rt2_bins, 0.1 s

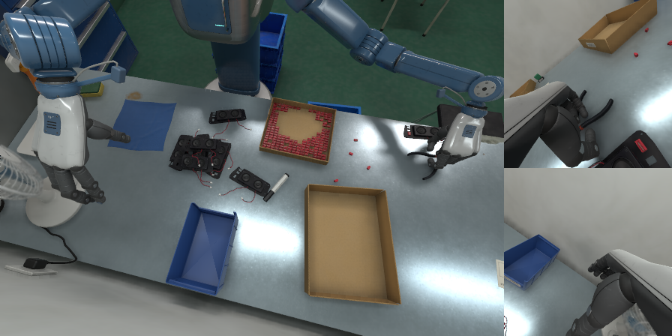R 833 -35 315, 0 0 -100, 100 0 0, 136, tips 21 -15 175, 30 148 177, 6 149 178, -18 150 173, -40 147 146. L 445 945 -3, 3 -1 -100, -100 2 -3, 15, tips 24 -41 154, 24 -92 156, 9 -62 105, -14 -57 94, -30 -55 85. Camera 964 366 830, -36 -10 -93, -22 98 -2

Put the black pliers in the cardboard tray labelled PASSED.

0 128 128 128 128 128 128 0 128 128 128 128 128 128 128 128 128 128 128 128 128 128 128 128 128 128 128 128 128 227 128 128 128 128 128 128 128 128 128 128 128 128 128 128 128
